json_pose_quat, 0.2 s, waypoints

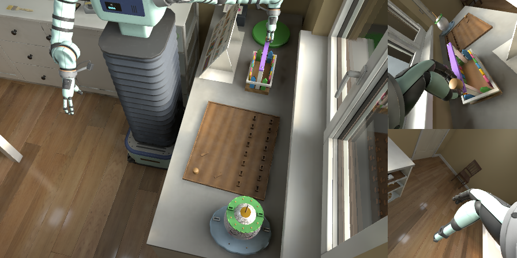R 455 -100 365, 0 0 -100, 100 0 0, 81, tips 13 -10 103, 18 89 104, 3 90 105. L -233 623 205, -1 0 -100, -98 -21 1, 26, tips 13 -20 104, 18 -59 105, 3 -59 105. Base. Camera 1093 557 1405, -50 -14 -85, -22 98 -3
{"right": {"position": [0.455, -0.100, 0.365], "rotation": [0.001, 0.707, 0.707, -0.001], "gripper": 0.081, "thumb": [0.013, -0.010, 0.103], "index": [0.018, 0.089, 0.104], "middle": [0.003, 0.090, 0.105]}, "left": {"position": [-0.233, 0.623, 0.205], "rotation": [0.003, 0.777, -0.629, -0.002], "gripper": 0.026, "thumb": [0.013, -0.020, 0.104], "index": [0.018, -0.059, 0.105], "middle": [0.003, -0.059, 0.105]}, "base": [0.000, 0.000, 0.000]}

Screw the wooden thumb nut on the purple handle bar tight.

{"right": {"position": [0.454, -0.100, 0.365]}, "left": {"position": [-0.234, 0.622, 0.205], "rotation": [0.004, 0.891, -0.454, -0.001], "gripper": 0.031, "thumb": [0.013, -0.017, 0.104], "index": [0.018, -0.062, 0.105], "middle": [0.003, -0.061, 0.105]}}
